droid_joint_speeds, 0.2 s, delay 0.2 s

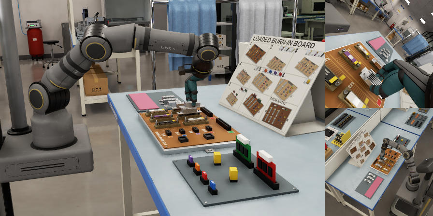R joints 46 44 39 64 10 89 -104, 504 -99 878, 0 1 -100, 1 100 1, 18, tips 13 23 104, 18 53 105, 4 54 106. Torso joints 395. Base. Camera 119 -1230 1185, 24 94 -26, 97 -25 -3

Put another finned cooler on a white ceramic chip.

[0.00, 0.04, -0.02, -0.05, -0.01, 0.02, -0.03, 0.96, 0.000, 0.000, 0.000, 0.000, 0.000, 0.000, 0.000, 0.000, 0.000, 0.000, 0.000, 0.000, 0.00]
